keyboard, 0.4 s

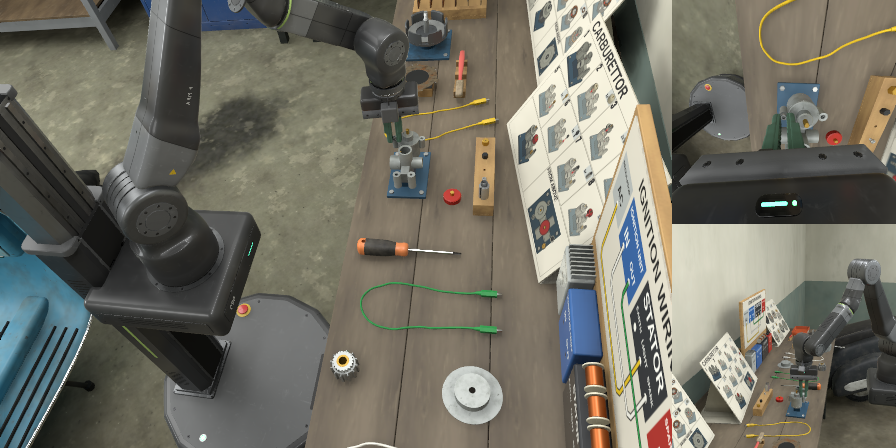R -22 815 852, 0 100 0, 100 0 -6, 8. Base. Camera 1732, -14 78 61, 98 18 0

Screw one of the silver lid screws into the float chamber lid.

> a3 w2 e49 x8
